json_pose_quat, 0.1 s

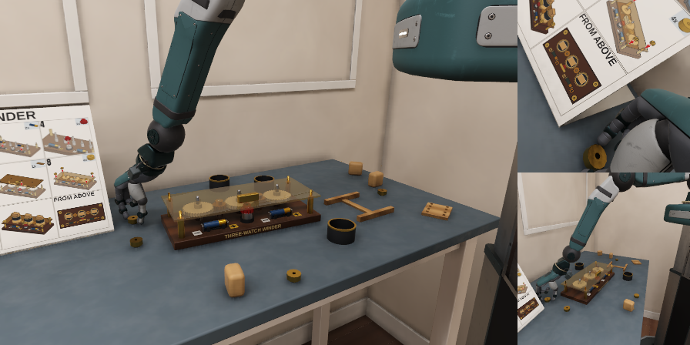R 680 -181 18, 0 0 -100, 95 -31 0, 20, tips 15 22 124, 15 71 125, 6 44 74. Base. Camera 197 525 385, 23 -92 -31, -97 -25 1
{"arm": {"position": [0.680, -0.181, 0.018], "rotation": [0.002, -0.808, -0.589, 0.000], "gripper": 0.020, "thumb": [0.015, 0.022, 0.124], "index": [0.015, 0.071, 0.125], "middle": [0.006, 0.044, 0.074]}, "base": [0.000, 0.000, 0.000]}

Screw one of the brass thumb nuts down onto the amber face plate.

{"arm": {"position": [0.680, -0.182, 0.018], "rotation": [0.001, -0.808, -0.589, 0.000], "gripper": 0.019, "thumb": [0.015, 0.024, 0.124], "index": [0.015, 0.069, 0.125], "middle": [0.006, 0.044, 0.075]}}
